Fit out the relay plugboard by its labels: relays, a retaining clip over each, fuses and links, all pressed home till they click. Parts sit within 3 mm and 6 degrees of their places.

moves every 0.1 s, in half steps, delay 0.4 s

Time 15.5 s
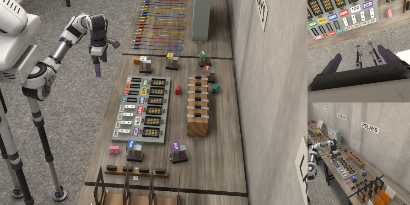C539 R439748618501600501487501401110e400733687

hold
R500496500
R500484500e500484500
R500466500e500466500
R500452500e500452500
R500442500e501448498
R500444500e501448498
R500448500e500450500
R500452500e500452500
R500454500e500452500
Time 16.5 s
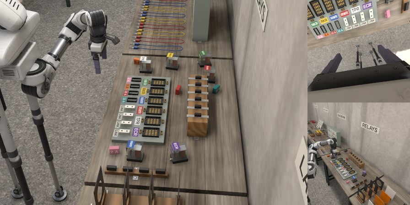C539 R439743618500600501487501401110e401728687

R500452500e500452500
R500456500e499454502
R500466500e500460504
Re500478504
hold
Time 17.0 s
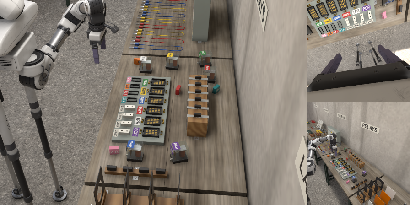C539 R439729618501600501487501401110e401715687

hold
hold
hold
R500498500
B501501500
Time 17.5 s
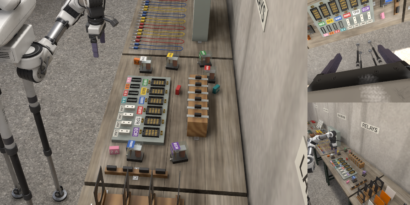C539 R439722618501600501487501401110e401708687

B503504500
B506509501
B509515501
B513521502
B517527502
B520531502
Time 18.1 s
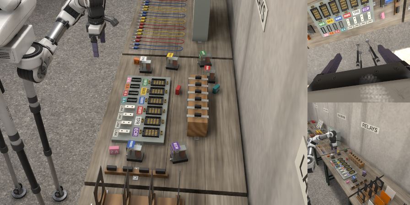C539 R439722618501600501487501401110e401708688

B522535502
B524538502
B526542503
B528544503
B529546503
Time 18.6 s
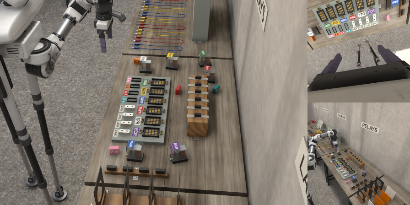C539 R448722629501600501488501401110e409708698

B529546503
B529546503
B529546504
B528545503
B527543503
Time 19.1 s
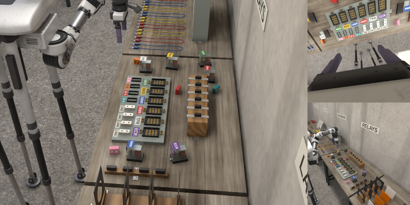C539 R463722650501600501489501401110e424708718

B526540503
B524537503
B521534502
B518530502
B515525502
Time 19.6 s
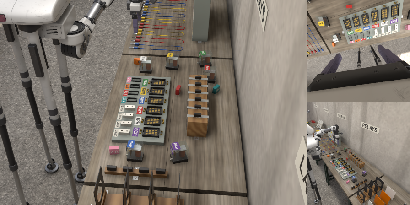C539 R480722672500600501490501401110e439708740

B512519502
B509513501
B505508500
hold
hold
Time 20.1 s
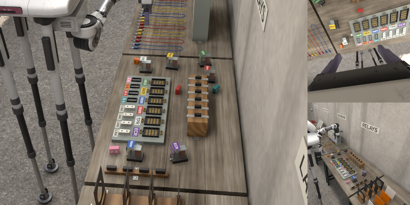C539 R492722689500600501491501400110e451708756

hold
hold
hold
hold
hold
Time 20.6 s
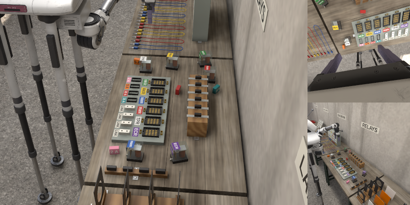C539 R494722692500600501491501400110e453708760

R514506508500498500500
R531514518500496500464e502508504
R548530529500496500500e490504508
R560548536500494500500e483500509
R568562543500492500500e493516512
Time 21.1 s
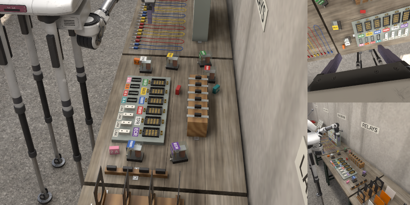C539 R494722692501600501491501400110e453708760

R576570545500492500500e509532512
R579574547500492500500
R579574547501492498500
R577574546501492498500
R578574544499492497500e522536502
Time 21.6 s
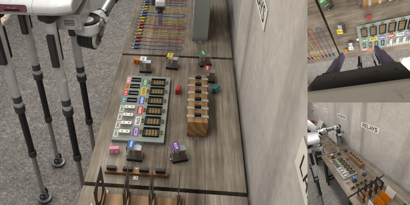C539 R506731700500600501495501400090e452709762

R580574545500492500500e514512497
R579574547501492498500e519508492
R579572547501492498500e526520492
R579574547499492497500e536536491
R580574545498492499500
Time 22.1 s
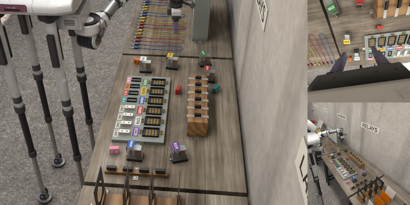C539 R527751713500600500503500400074e457720764

R579574547501492498500
R580574545501492498500
R580572545501492498500
R580574545500492500500
R577574543501492498500
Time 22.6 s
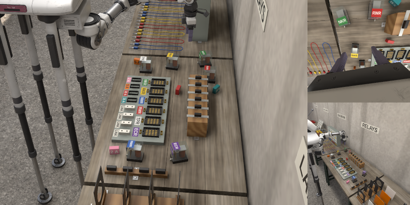C539 R547769725500600499510500400074e464726761

R565574536501492498500
R549568527
R530556516
R515540506
R505522503
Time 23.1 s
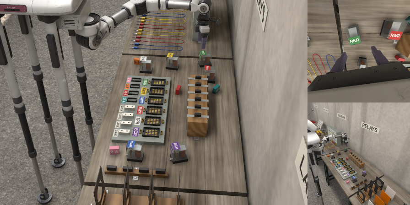C539 R566787737500600500517500401074e476736754

R502506501
hold
R501498498500498500500
hold
hold
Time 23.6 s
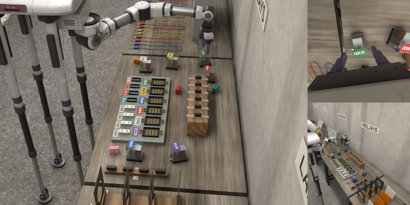C539 R571798740500600500518500402074e482742750

hold
R504508500500506500500
R509518501500508500500
R507542500500508500500
R503560499
R498560499
R500546500
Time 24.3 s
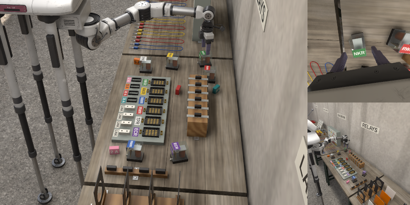C539 R572798740500600500518500402074e482743750

R500524500
hold
hold
R500500500500500500466
hold
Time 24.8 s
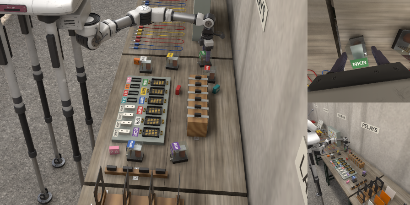C539 R573810740500600500515500401074e483748749

R500502500
hold
hold
hold
hold
hold
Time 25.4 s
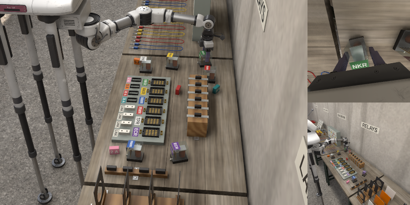C539 R573811740500600500515500401054e483749749

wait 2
R495482497
R487464490
R469444477500502500500
R450434463500504500500
R429434451498508499500
R418438442498508499500
R411442435499508502500
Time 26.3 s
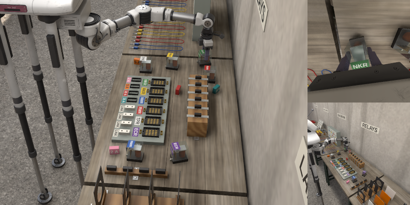C539 R571807739500600500515500401050e482748750

R409444434499508502500
R408458431499510502500
R404474431500510500500
R401492427500510500500
R400504426499510502500
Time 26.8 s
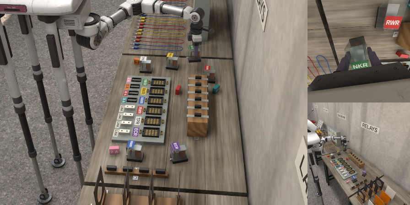C539 R553793725500600500508500400050e470739760

R401510427499510502500
R401512427497510501500
R401514427498510499500
R402518430499510502500
R417528441499508502500
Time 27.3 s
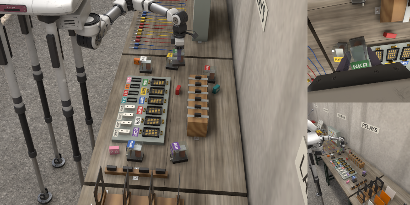C539 R529790707500600501500501400050e461735766

R435538452499506502500
R462540470
R481534484
R495518497
R498506499
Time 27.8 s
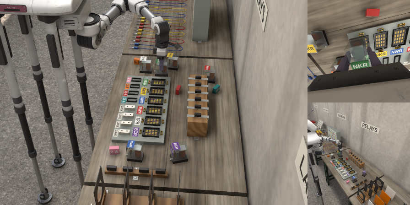C539 R507796691500600500492500400050e458736768

hold
hold
hold
R502502501
R504508500
R504514500
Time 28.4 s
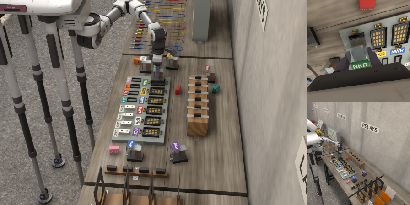C539 R503802688500600500491500400050e459739767

R503518499
R498524499
R500530500
R500540500
R500546500
R500542500
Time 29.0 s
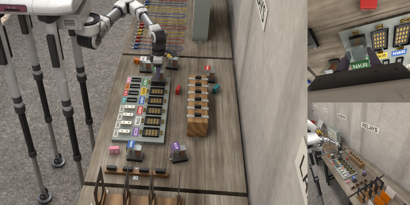C539 R504805688500600500491500400050e460740767

R500536500
R499520502
R499502502
R499496502
R500494500
